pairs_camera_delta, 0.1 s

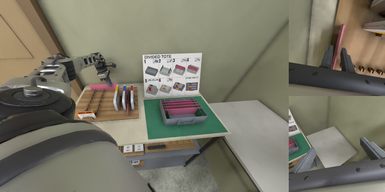R 470 -7 -77, 54 -10 83, 84 -3 -55, 110. L -266 -90 748, 17 71 68, 9 68 -73, 20. Base. Head 42 43. Camera 502, 0 -73 -68

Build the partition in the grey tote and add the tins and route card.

R: position x=+0 y=+0 z=+0 | L: position x=+0 y=+0 z=+0 rotation rx=+0.5 ry=+0.0 rz=+0.0 grip=-20 | base forward=+0 left=+0 turn_left=+0.0 | head pan=-0.2 tilt=+0.0
